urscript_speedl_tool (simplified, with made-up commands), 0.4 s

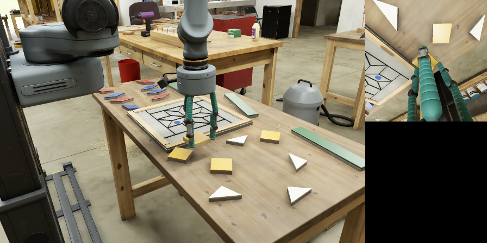R 27 383 704, 1 100 -1, 55 -1 -84, 67. Base. Camera 451, -2 43 90, 100 4 0

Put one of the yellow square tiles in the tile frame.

speedl(in_tool([0.052, -0.230, 0.000, 0.01, 0.00, 0.04]), a=5)
rq_move(128)
set_base([0.000, 0.000, 0.000])
